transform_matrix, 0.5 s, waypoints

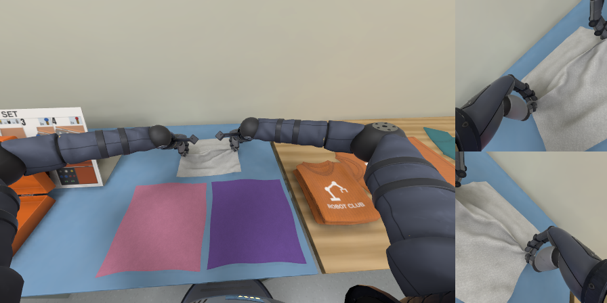R 630 -63 32, 1 1 -100, 98 21 1, 0, tips 16 42 122, 23 57 125, 7 57 124, -10 43 56, -22 42 51. L 609 166 34, 3 0 -100, -100 8 -3, 0, tips 16 -42 122, 23 -56 124, 6 -56 124, -10 -42 56, -22 -42 51. Base. Head -3 46. Camera 131 -4 532, 70 -4 -72, -5 -100 0
right matrix: -0.205 0.979 0.011 0.630 0.979 0.205 0.008 -0.063 0.005 0.012 -1.000 0.032; gripper: 0.000; thumb: 0.016 0.042 0.122; index: 0.023 0.057 0.125; middle: 0.007 0.057 0.124; ring: -0.010 0.043 0.056; little: -0.022 0.042 0.051
left matrix: -0.079 -0.997 0.026 0.609 -0.997 0.079 -0.004 0.166 0.002 -0.026 -1.000 0.034; gripper: 0.000; thumb: 0.016 -0.042 0.122; index: 0.023 -0.056 0.124; middle: 0.006 -0.056 0.124; ring: -0.010 -0.042 0.056; little: -0.022 -0.042 0.051
base: 0.000 0.000 0.000
head: -0.051 0.800

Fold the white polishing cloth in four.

right matrix: -0.196 0.980 0.021 0.632 0.981 0.196 0.002 -0.063 -0.002 0.021 -1.000 0.041; thumb: 0.016 0.050 0.119; index: 0.022 0.052 0.123; middle: 0.006 0.055 0.122; ring: -0.010 0.043 0.055; little: -0.021 0.042 0.051
left matrix: -0.079 -0.997 0.024 0.609 -0.997 0.079 -0.002 0.167 0.000 -0.024 -1.000 0.042; thumb: 0.017 -0.050 0.119; index: 0.023 -0.053 0.123; middle: 0.006 -0.054 0.123; little: -0.021 -0.042 0.051
base: 0.000 0.000 -0.001
